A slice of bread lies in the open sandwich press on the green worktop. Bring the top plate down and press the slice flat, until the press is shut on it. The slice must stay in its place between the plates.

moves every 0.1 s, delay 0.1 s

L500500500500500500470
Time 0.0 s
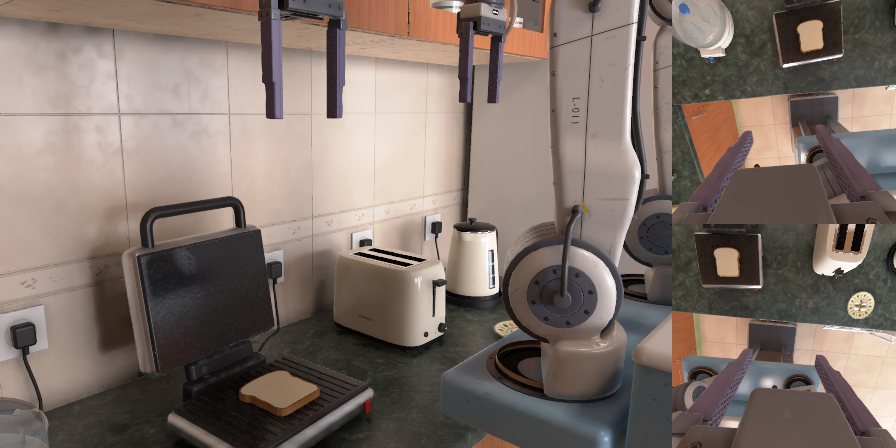C511 R560497484500600500569500572080e621460454 L492502408500600500569500572080e559460386

L497503508500502502500
L492508519500506504500
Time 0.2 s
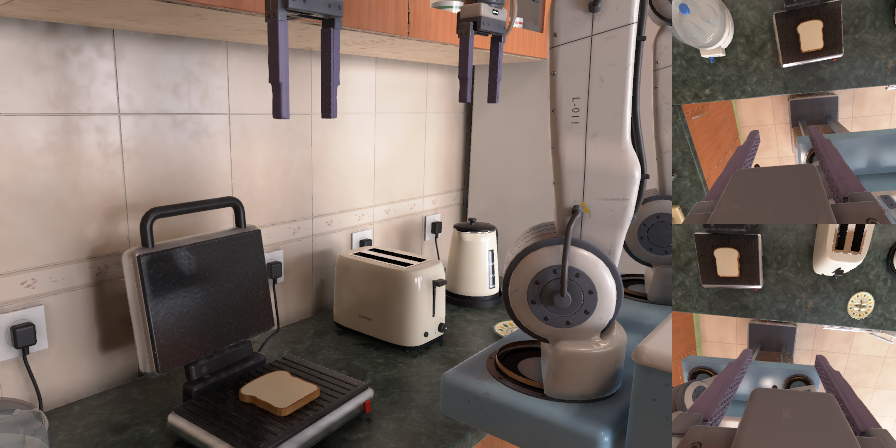C511 R560497484500600500569500572080e621460453 L492502408500600500569500572050e559460386

L485515535500511508500
L478521548500515511500
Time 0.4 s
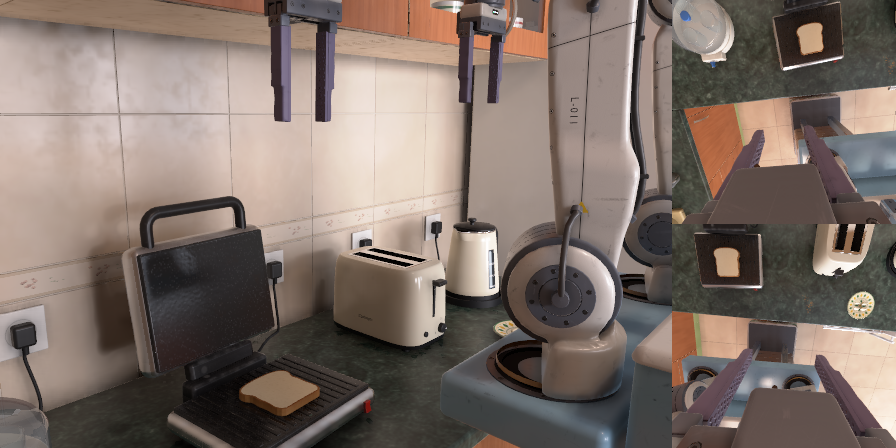C511 R560497484500600500569500572080e621460453 L491504411497600500572502570050e559460386

L474524557500518514500
L472526562501520515500
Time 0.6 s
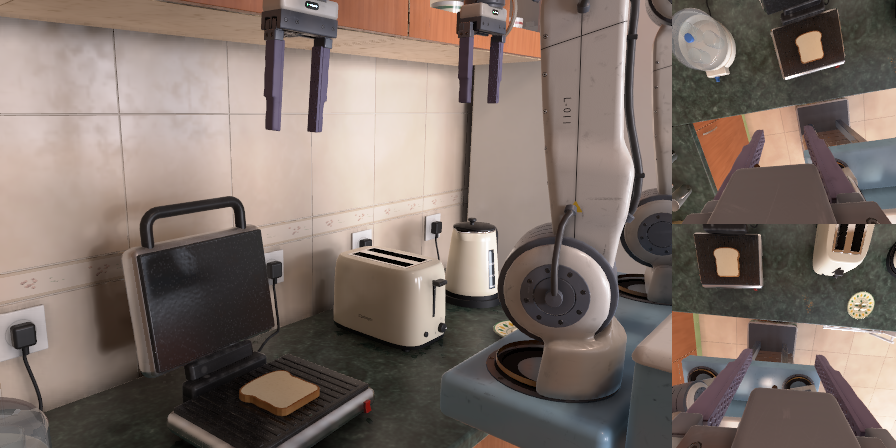C511 R560497484500600500569500572080e621460453 L487507419491600500577507563050e557460386

L471525562501521515500
L472524561501521515500
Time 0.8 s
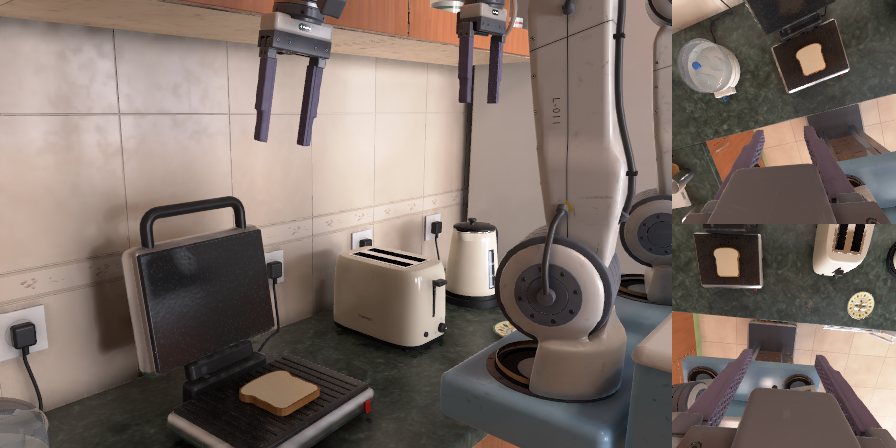C511 R560497484500600500569500572080e621460453 L483511429483599501583513555050e555460388

L472523559501521516500
L472522557501521516500
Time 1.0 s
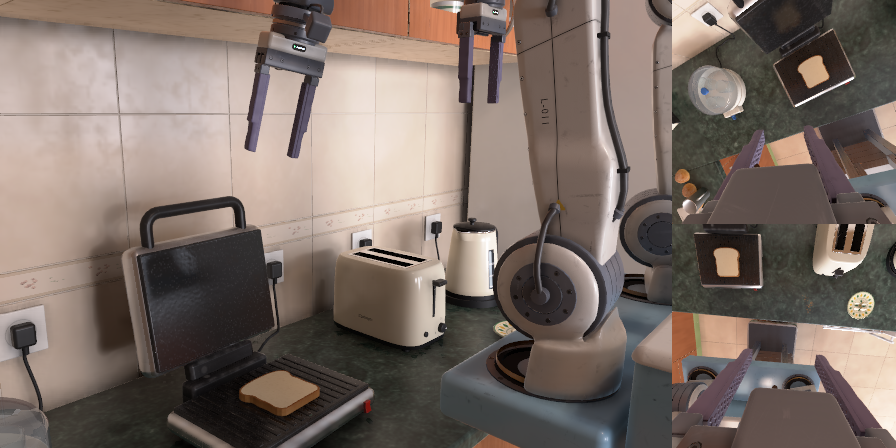C511 R560497484500600500569500572080e621460453 L478515438476597504587520545050e552460390

L473521555501521516500
L473520553501521516500
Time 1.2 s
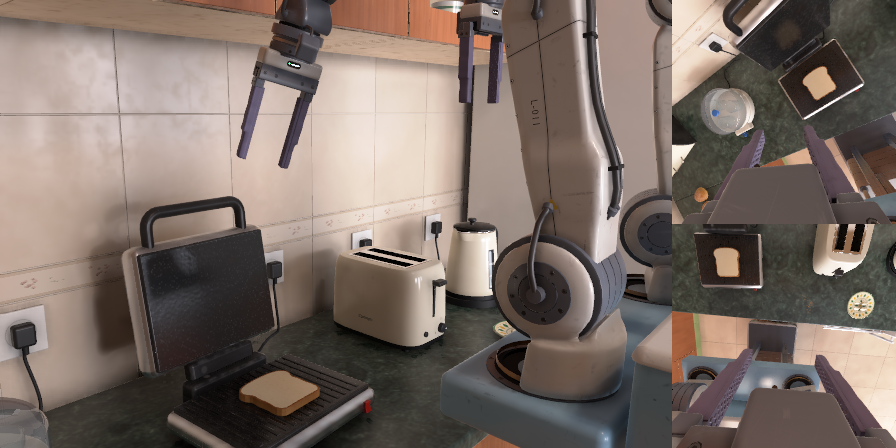C511 R560497484500600500569500572080e621460453 L474518447468595507590528535050e550461393

L474519551501522516500
L474518549501522516500
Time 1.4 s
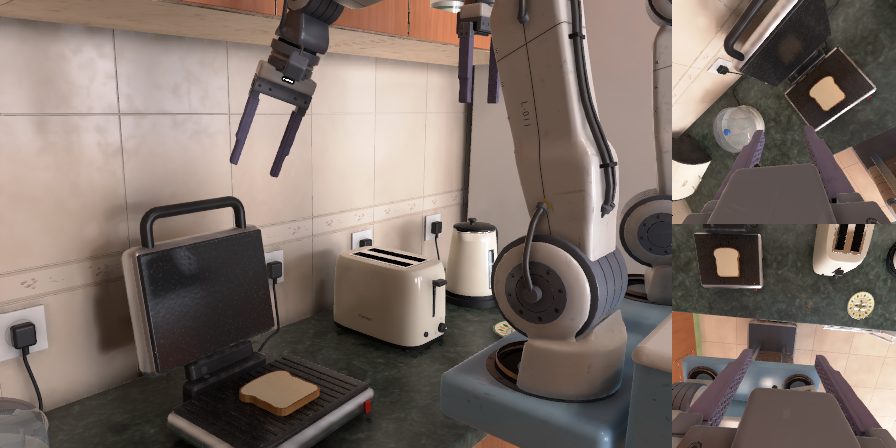C511 R560497484500600500569500572080e621460453 L469522455461591511590535525050e547461396

L475517547501521516500
L475516545501521516500
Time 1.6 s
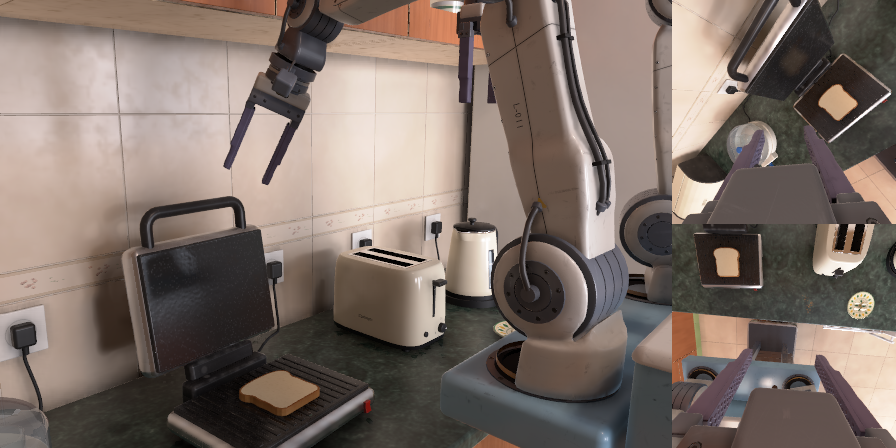C511 R560497484500600500569500572080e621460453 L465525463455588517589543514050e545462399

L475515543501521516500
L476514540500521516500
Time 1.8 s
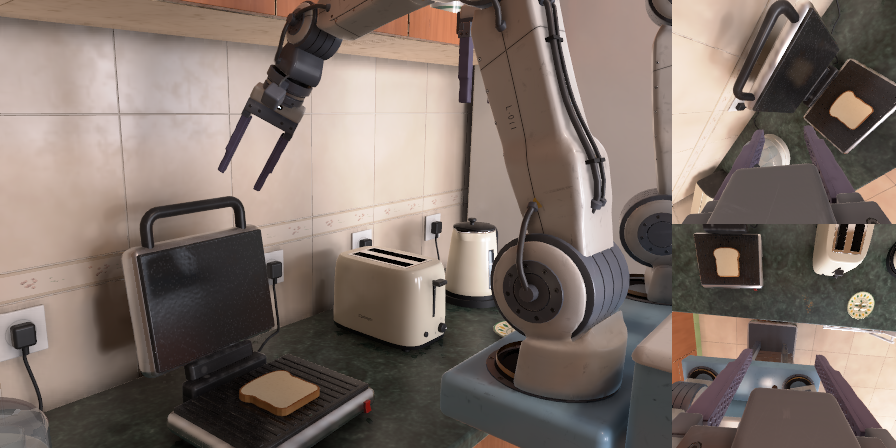C511 R560497484500600500569500572080e621460453 L461527470450584522586550504050e543463402

L477513538500521516500
L478512536500521516500
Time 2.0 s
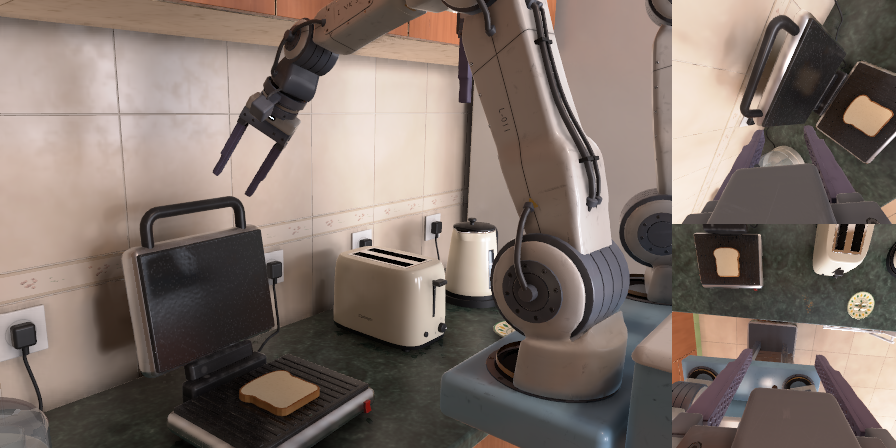C511 R560497484500600500569500572080e621460453 L458529477446579528582557494050e541464405

L478511534501521515500
L478510532501521515500
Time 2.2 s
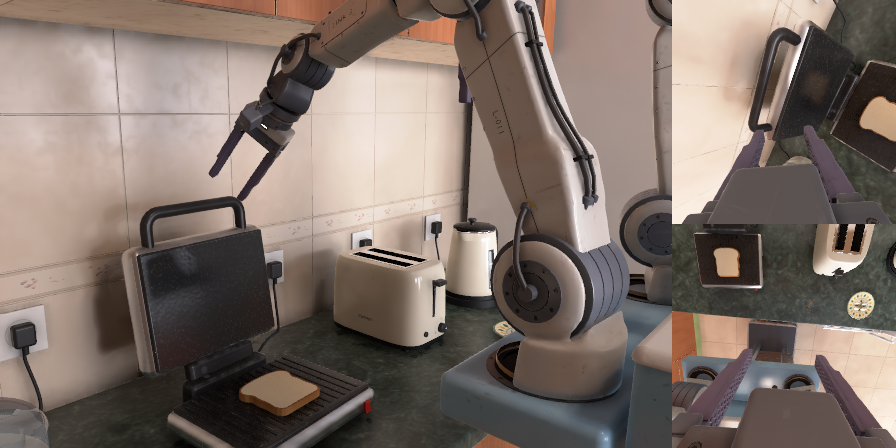C511 R560497484500600500569500572080e621460453 L454531483443575534575564485050e539465407

L479508529501521515500
L480507528501521516500
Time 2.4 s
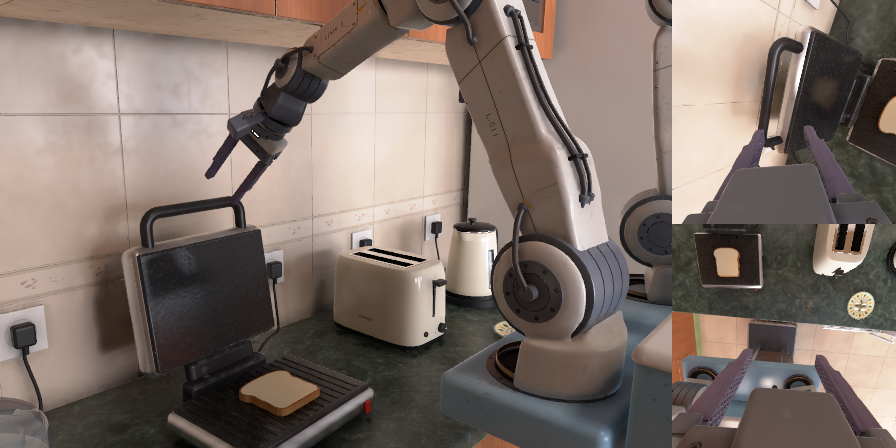C511 R560497484500600500569500572080e621460453 L451533488442570541568570477050e536466410

L483506524501520515500
L485505520500517513500
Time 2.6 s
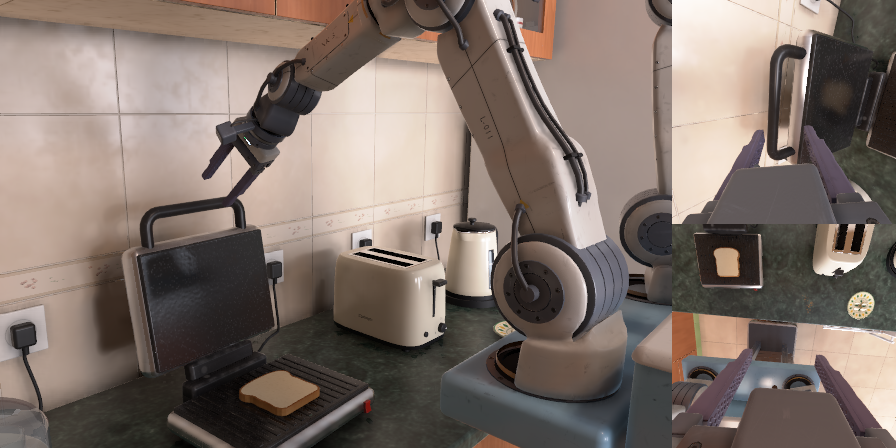C511 R560497484500600500569500572080e621460453 L447535493441564550556576468050e532468412

L489503513500512509500
L493501507500507506500
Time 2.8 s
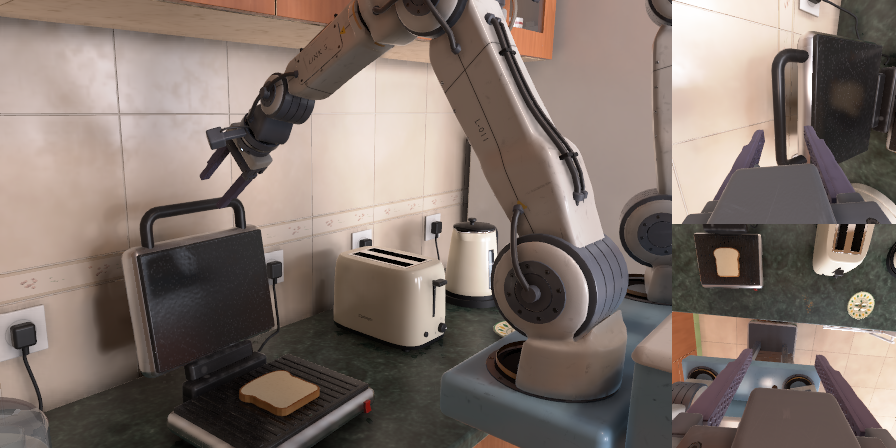C511 R560497484500600500569500572080e621460453 L445535495442561554550579465050e531469413

hold
hold
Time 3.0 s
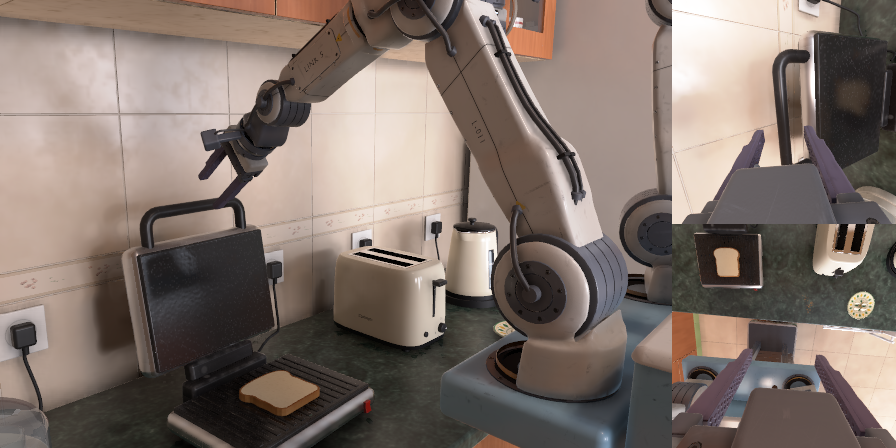C511 R560497484500600500569500572080e621460453 L444535496442559556546580463050e530470413

hold
hold
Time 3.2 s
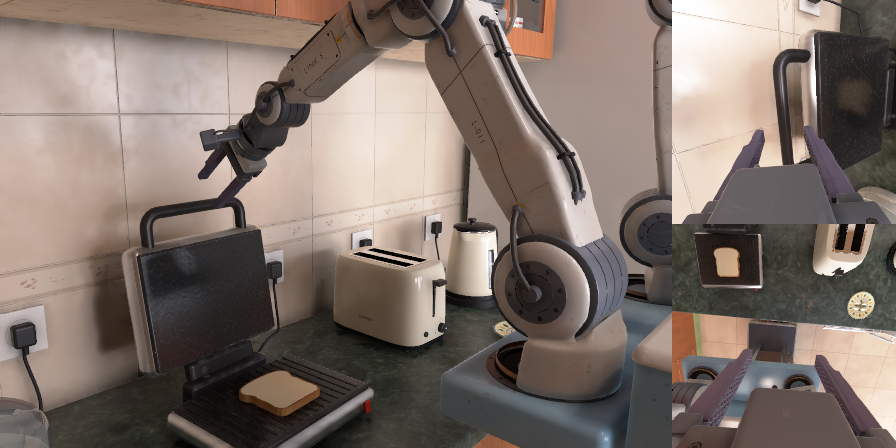C511 R560497484500600500569500572080e621460453 L444535496442559556546581463050e530470413

L499502501
L491510509
L481520519
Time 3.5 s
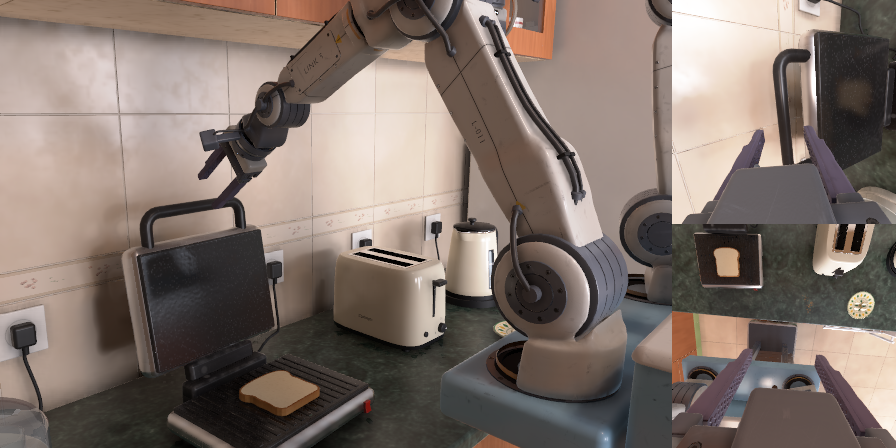C511 R560497484500600500569500572080e621460453 L444535496442559556545581463050e530470413

L472529527
L469532530
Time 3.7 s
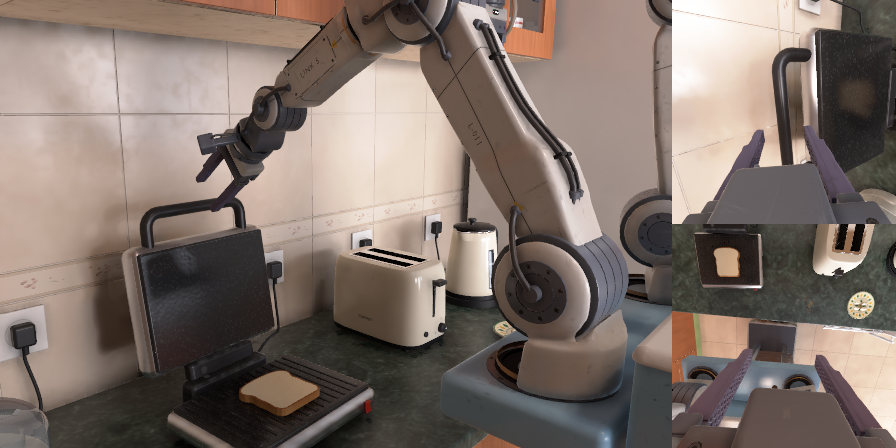C511 R560497484500600500569500572080e621460453 L442538499442559556546581463050e527472416

L472529527
L478523521
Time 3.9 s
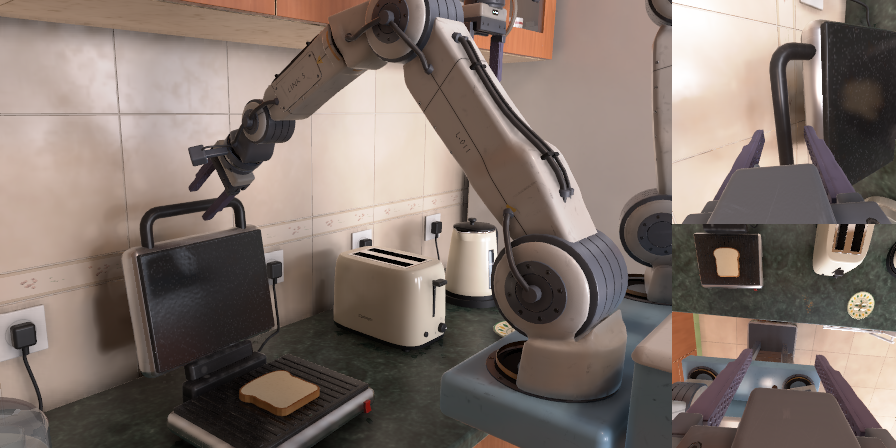C511 R560497484500600500569500572080e621460453 L435544505442559556546581462050e520479423

L487514513
hold
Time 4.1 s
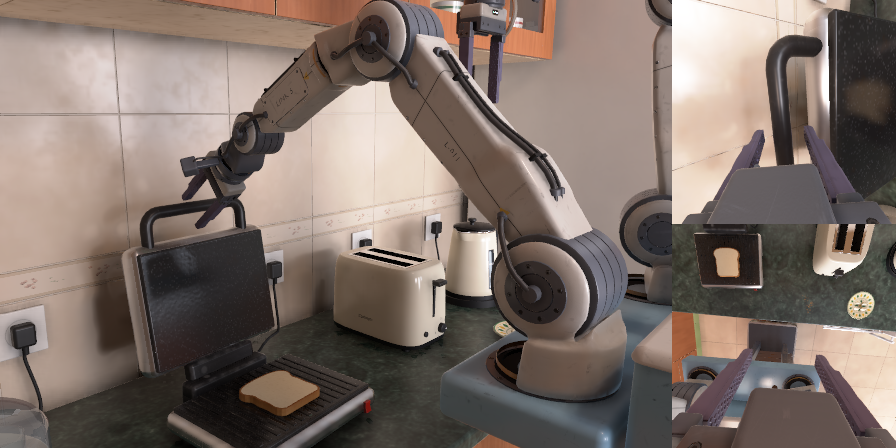C511 R560497484500600500569500572080e621460453 L433547507442559556546581462050e518481425

hold
hold
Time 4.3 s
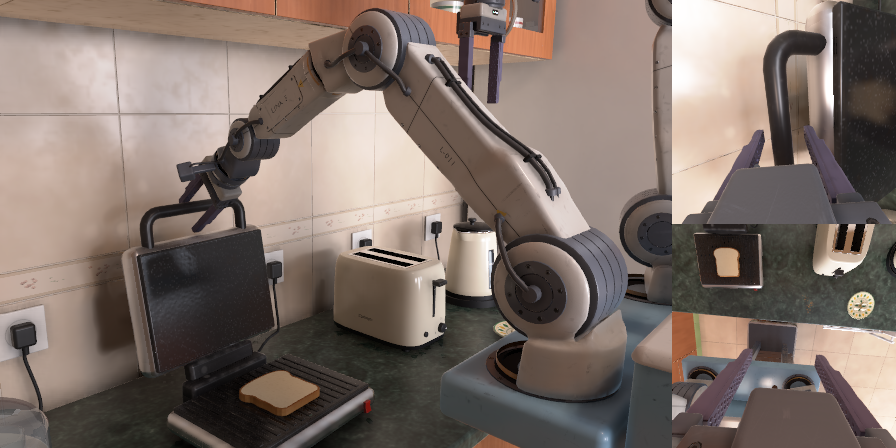C511 R560497484500600500569500572080e621460453 L431549509442559556546581463050e517483426

hold
L499500500500500500460
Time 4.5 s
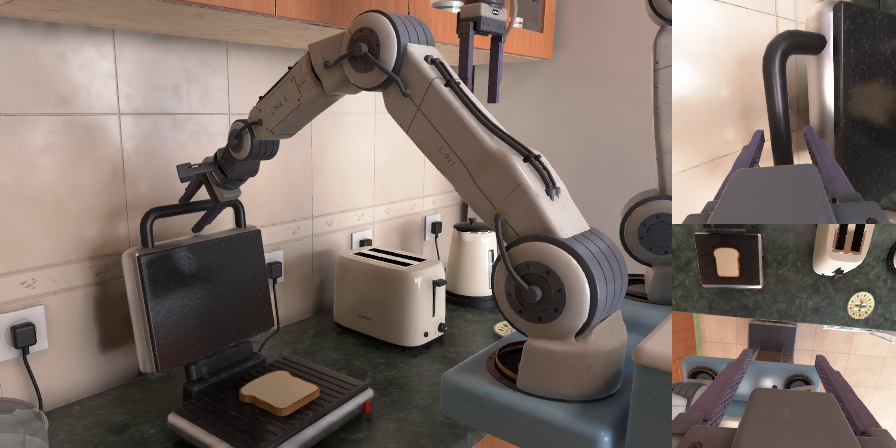C511 R560497484500600500569500572080e621460453 L431549509442559556546581463050e517483426

L500500500500500500460
L500500500500500500468
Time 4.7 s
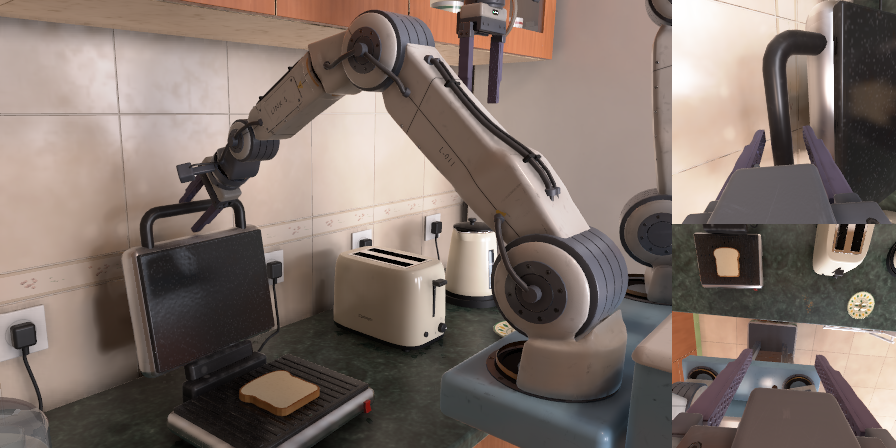C511 R560497484500600500569500572080e621460453 L431549509442559556546581463032e517483426

hold
L501501499
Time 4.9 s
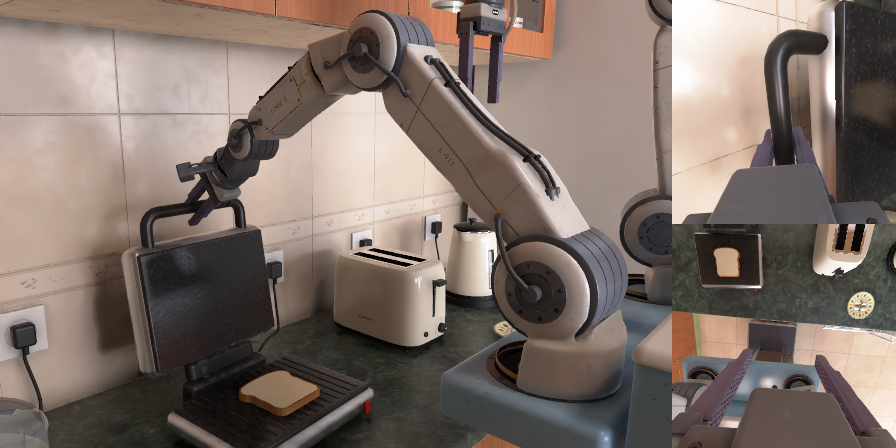C511 R560497484500600500569500572080e621460453 L431549509442559556545581463022e517483426

L507500494499500498500
L515498487497500496500
L528497477495500493500
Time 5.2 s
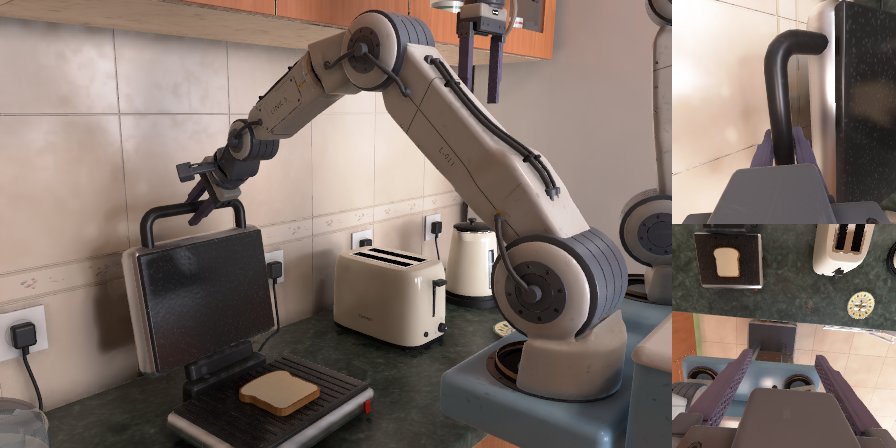C511 R560497484500600500569500572080e621460453 L431548509442558556545581463022e517483426

L538498468493500491500
L548500461491500489500
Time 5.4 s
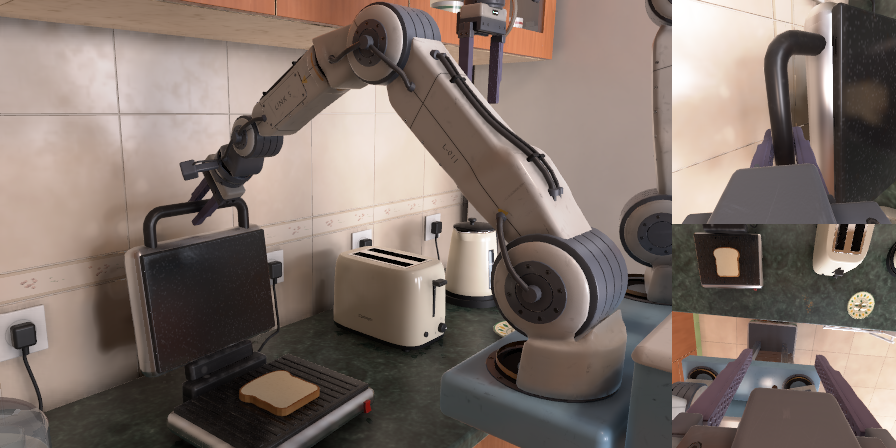C511 R560497484500600500569500572080e621460453 L434548506443561555547579461022e519480424

L554505456490500488500
L557510453489499487500
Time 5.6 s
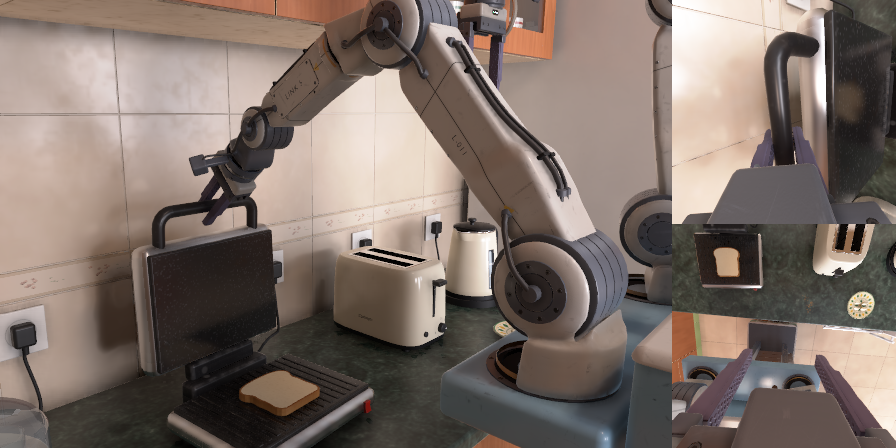C511 R560497484500600500569500572080e621460453 L441547501446565553550576458021e523475420

L559516452489499487500
L559522452489500486500
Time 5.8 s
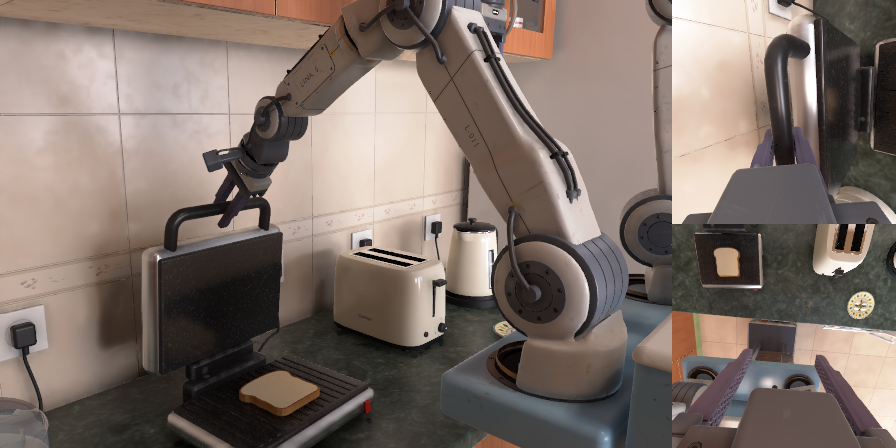C511 R560497484500600500569500572080e621460453 L450548494450571550555571455021e529471415

L558527453489500485500
L556532454488500486500
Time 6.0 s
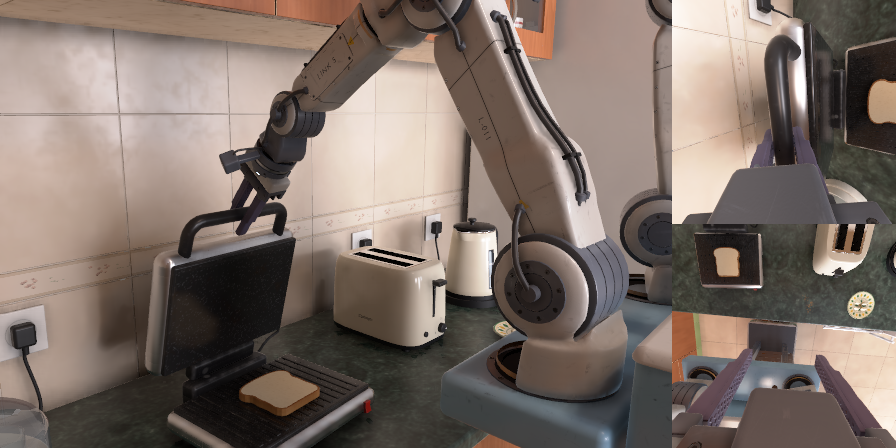C511 R560497484500600500569500572080e621460453 L461551484456578544560563451021e536466409

L554536455488499486500
L551539457488499487500
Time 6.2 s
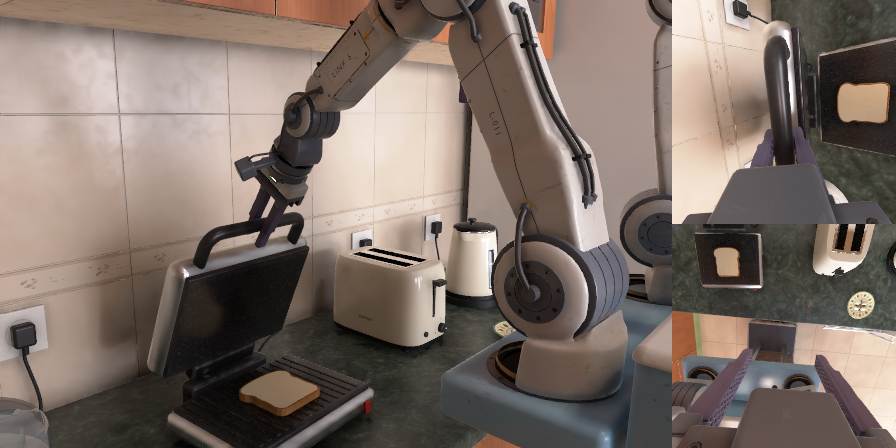C511 R560497484500600500569500572080e621460453 L468555479460582541564557448021e537465407

L549542459489500487500
L547546461489500487500
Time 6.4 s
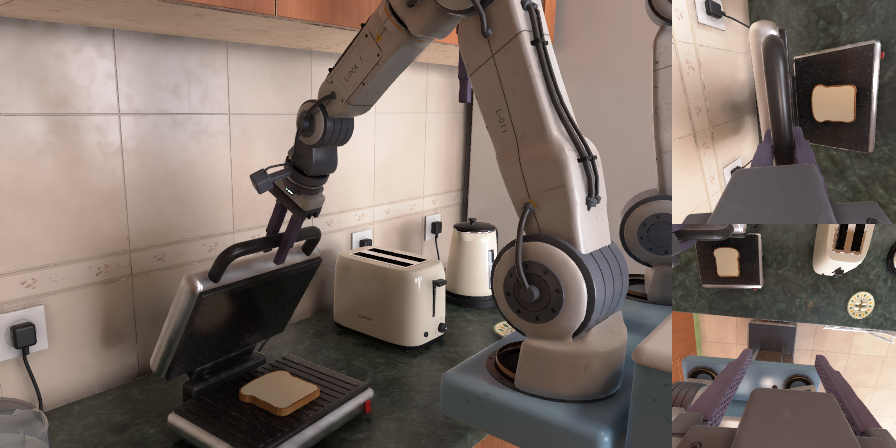C511 R560497484500600500569500572080e621460453 L476561472466587536568549445022e540464405

L545550463489500488500
L541553466488499488500
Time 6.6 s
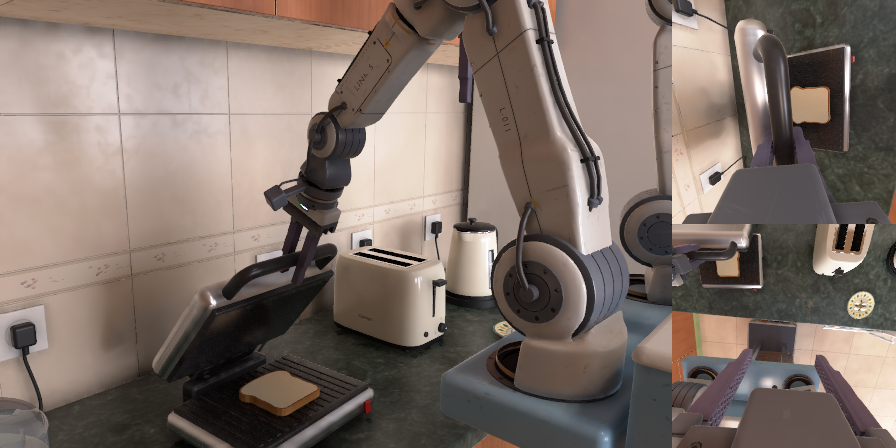C511 R560497484500600500569500572080e621460454 L484568466472591530571541442021e541464404

L538557468488500488500
L534560471488500488500
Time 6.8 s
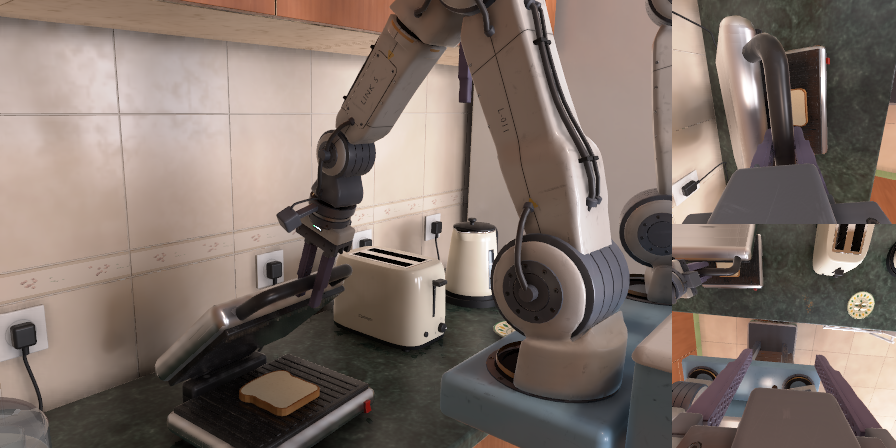C511 R560497484500600500569500572080e621460454 L491576460477594525573533441021e540464406

L531563474488500489500
L527565477487500489500
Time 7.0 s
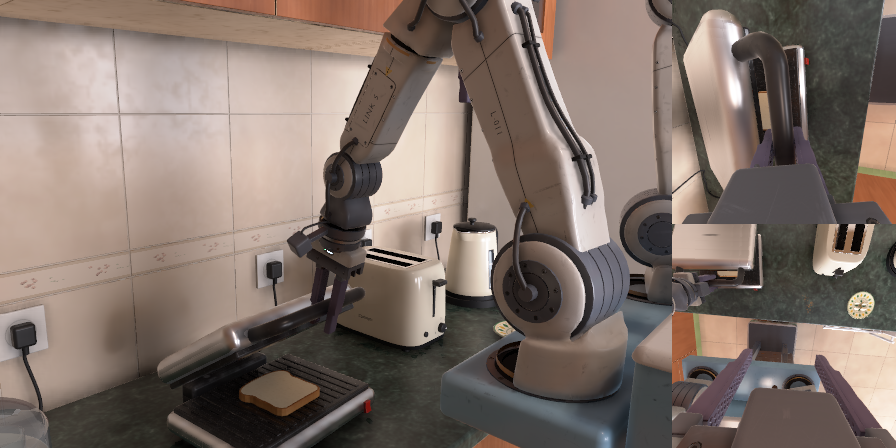C511 R560497484500600500569500572080e621460453 L496586455483597520575525439021e537466409

L523565481487500489500
L517561485488500490500
